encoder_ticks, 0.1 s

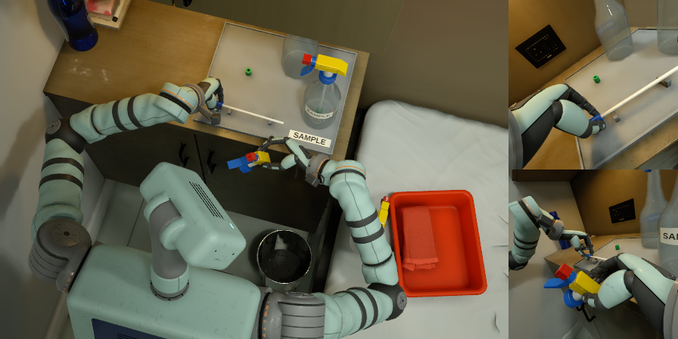R joints 40 44 -5 124 109 -71 62, 487 -87 829, -34 82 -45, 91 41 5, 18, tips 10 27 103, 20 57 105, 4 59 104. L joints 79 42 -37 113 81 -113 109, 598 51 812, 0 -27 -96, -100 0 0, 0, tips 13 -30 104, 13 -48 105, 5 -37 54. Torso joints 70. Base. Camera 0 -189 2150, 33 8 -94, 26 -97 0
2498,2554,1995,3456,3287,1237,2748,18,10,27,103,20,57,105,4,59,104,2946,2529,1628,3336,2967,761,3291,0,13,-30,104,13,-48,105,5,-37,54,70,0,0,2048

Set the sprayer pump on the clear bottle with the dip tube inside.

2498,2554,1996,3456,3287,1237,2747,3,15,55,90,18,42,100,4,43,97,2991,2533,1626,3319,3009,738,3268,0,15,-46,98,16,-32,99,5,-38,52,70,0,0,2048
